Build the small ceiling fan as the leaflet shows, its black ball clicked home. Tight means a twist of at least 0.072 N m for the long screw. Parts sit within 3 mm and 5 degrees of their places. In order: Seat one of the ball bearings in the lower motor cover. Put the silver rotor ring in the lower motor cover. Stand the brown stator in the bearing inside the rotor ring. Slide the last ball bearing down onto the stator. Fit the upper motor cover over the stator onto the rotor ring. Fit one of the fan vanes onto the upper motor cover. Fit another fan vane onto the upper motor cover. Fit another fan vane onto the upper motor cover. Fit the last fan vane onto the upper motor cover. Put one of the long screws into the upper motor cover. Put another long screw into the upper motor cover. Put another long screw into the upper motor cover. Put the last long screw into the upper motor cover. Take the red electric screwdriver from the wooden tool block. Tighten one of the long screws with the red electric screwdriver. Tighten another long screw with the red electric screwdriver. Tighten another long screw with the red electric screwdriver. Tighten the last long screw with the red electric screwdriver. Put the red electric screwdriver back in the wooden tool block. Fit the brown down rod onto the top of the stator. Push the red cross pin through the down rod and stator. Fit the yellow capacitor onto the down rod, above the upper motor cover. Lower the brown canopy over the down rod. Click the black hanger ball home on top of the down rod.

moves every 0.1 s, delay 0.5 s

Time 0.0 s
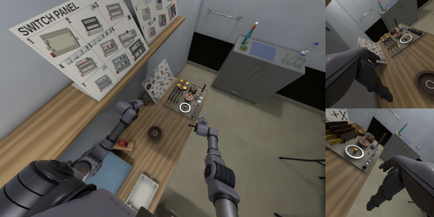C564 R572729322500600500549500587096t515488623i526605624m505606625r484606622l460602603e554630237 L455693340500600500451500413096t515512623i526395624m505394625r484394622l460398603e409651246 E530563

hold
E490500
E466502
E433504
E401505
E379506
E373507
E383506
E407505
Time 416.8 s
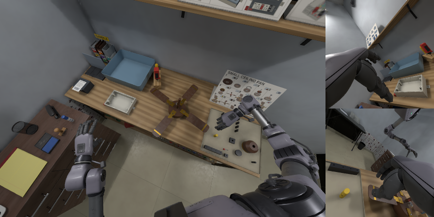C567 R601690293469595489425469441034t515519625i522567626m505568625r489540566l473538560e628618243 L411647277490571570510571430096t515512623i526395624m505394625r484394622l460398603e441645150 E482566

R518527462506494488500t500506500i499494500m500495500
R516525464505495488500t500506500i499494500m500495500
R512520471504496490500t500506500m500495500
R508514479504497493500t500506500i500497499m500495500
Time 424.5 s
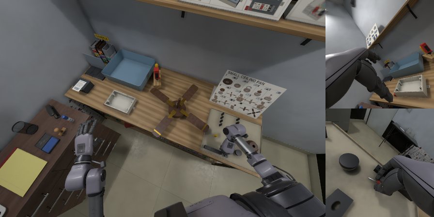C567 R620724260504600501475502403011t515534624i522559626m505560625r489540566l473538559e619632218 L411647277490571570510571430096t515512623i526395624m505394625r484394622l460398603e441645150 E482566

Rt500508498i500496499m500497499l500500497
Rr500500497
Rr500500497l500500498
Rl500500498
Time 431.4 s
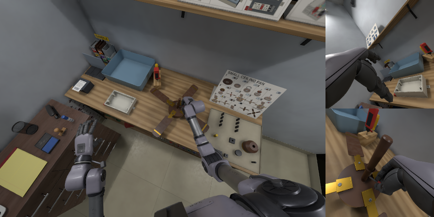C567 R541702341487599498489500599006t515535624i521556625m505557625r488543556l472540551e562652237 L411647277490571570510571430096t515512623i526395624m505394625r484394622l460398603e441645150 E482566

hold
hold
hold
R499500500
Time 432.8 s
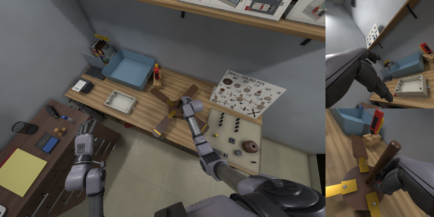C567 R537702341487599498484500599006t515535624i521556625m505557625r488543556l472540551e560652238 L411647277490571570510571430096t515512623i526395624m505394625r484394622l460398603e441645150 E482566

Rt500504499i500498499m500498499
Rt500501500i500499500m500499500
Rt500499500i500501500m500501500
hold
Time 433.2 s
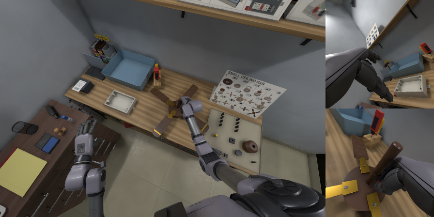C567 R536702341487599498484500599006t516535624i521556625m505557625r488543556l472540551e560652238 L411647277490571570510571430096t515512623i526395624m505394625r484394622l460398603e441645150 E482566

Rt500499500i500501500m500502500
Rt500499500i500502500
Rt500496500i500505500m500505500
Ri501507500m500505500r500498504l500499504
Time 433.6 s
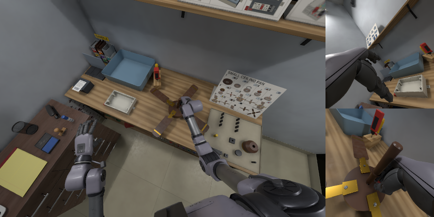C567 R536702341487599498484500599007t516535625i521556625m505557625r488543556l472540551e560652238 L411647277490571570510571430096t515512623i526395624m505394625r484394622l460398603e441645150 E482566

Rr500497506
Rr500497507l500499505
Rr500499506l500499504
Rl500499504
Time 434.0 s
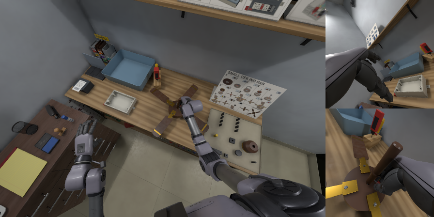C567 R536702341487599498484500599010t516533625i521557625m505559625r488543556l472540551e560652238 L411647277490571570510571430096t515512623i526395624m505394625r484394622l460398603e441645150 E482566

hold
hold
R508500500
R516500498
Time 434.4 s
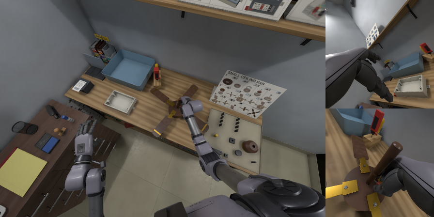C567 R536702341487599498484500599019t516530625i522564625m505564625r489540562l473538555e560652238 L411647277490571570510571430096t515512623i526395624m505394625r484394622l460398603e441645150 E482566

R517501493t499500500r500500501
R511502489
R502502490
R495501495
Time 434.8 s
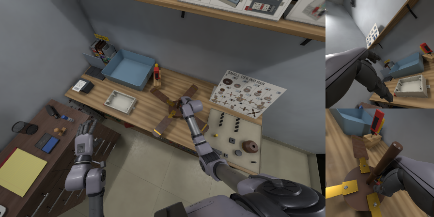C567 R536702341487599498484500599020t516530625i522564625m505564625r489540565l473538559e560652238 L411647277490571570510571430096t515512623i526395624m505394625r484394622l460398603e441645150 E482566

R491500499
R491500500
R494500500
hold
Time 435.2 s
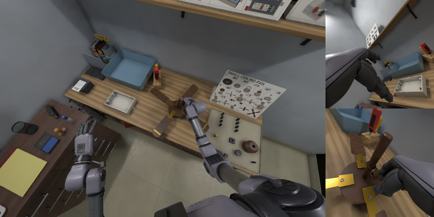C567 R542702339487599498484500599020t515529625i522564625m505564625r489540566l473538559e565652236 L411647277490571570510571430096t515512623i526395624m505394625r484394622l460398603e441645150 E482566

hold
hold
hold
hold
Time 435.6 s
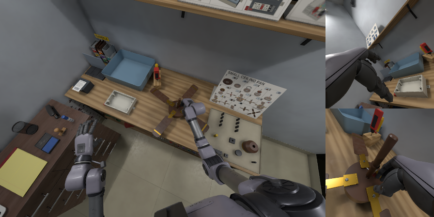C567 R540702337487599498484500599020t515529625i522564625m505564625r489540566l473538559e563652234 L411647277490571570510571430096t515512623i526395624m505394625r484394622l460398603e441645150 E482566

R499500500
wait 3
R506497500
R513492500
R517484500
R516479500
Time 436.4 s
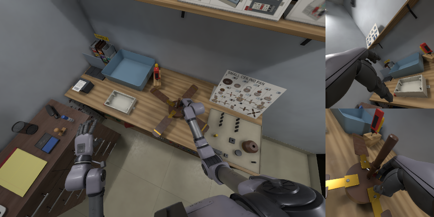C567 R539702337487599498484500599020t515529625i522564625m505564625r489540566l473538559e562652235 L411647277490571570510571430096t515512623i526395624m505394625r484394622l460398603e441645150 E482566

R513480500
R509486500
R505492500
hold
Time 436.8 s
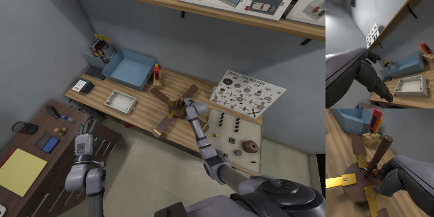C567 R542700337487599498484500599020t515529625i522564625m505564625r489540566l473538559e565652234 L411647277490571570510571430096t515512623i526395624m505394625r484394622l460398603e441645150 E482566

R500500500
hold
hold
hold
